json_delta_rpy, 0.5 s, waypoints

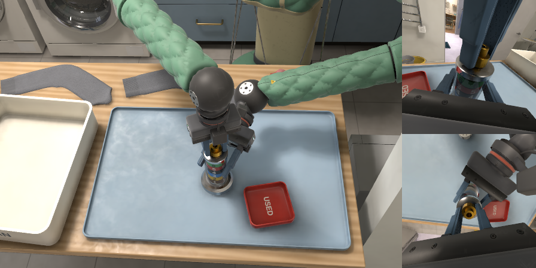R 921 129 162, 0 0 -100, -67 74 0, 30. L 934 128 97, 96 -8 -26, -9 -100 0, 57. Camera 1428 386 1023, -50 -29 -82, -42 90 -6

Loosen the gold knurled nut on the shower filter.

{"right": {"position": {"x": -0.8, "y": 0.1, "z": -1.8}, "rotation": {"roll": -0.1, "pitch": 0.1, "yaw": 0.5}, "grip": 0.42}, "left": {"position": {"x": 0.0, "y": 0.4, "z": -3.5}, "rotation": {"roll": 0.0, "pitch": 0.2, "yaw": 0.0}, "grip": 0.43}}
